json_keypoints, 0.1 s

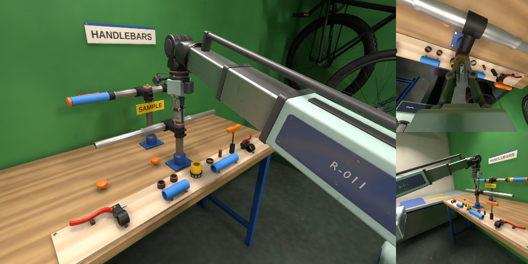R 733 -94 995, 0 0 -100, 36 -93 0, 8. Base. Camera 212 314 1242, 65 -63 -42, -68 -73 3
{"arm": {"points": [733.6, -94.2, 1114.6, 728.2, -80.9, 994.6, 738.4, -107.2, 994.6]}, "base": [0.0, 0.0, 0.000]}

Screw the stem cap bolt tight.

{"arm": {"points": [733.6, -94.3, 1114.6, 730.9, -72.6, 994.7, 735.7, -115.5, 994.6]}, "base": [-0.1, 0.0, 0.000]}
